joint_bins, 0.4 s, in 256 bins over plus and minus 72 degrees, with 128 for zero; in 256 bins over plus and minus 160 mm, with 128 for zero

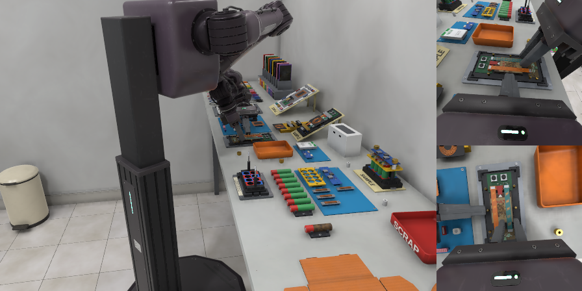R joints 96 -15 -126 109 -72 -15 67, 324 0 879, 31 -21 -93, -56 -83 0, 19. L joints 77 33 -120 82 -29 49 -154, 389 32 874, -46 -71 -52, -84 55 0, 0. Torso joints 800. Base. Camera -562 -950 1391, 58 72 -39, 77 -64 -3

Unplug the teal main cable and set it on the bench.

128 128 128 128 128 128 128 1 128 128 128 128 128 128 128 0 128 128 128 128
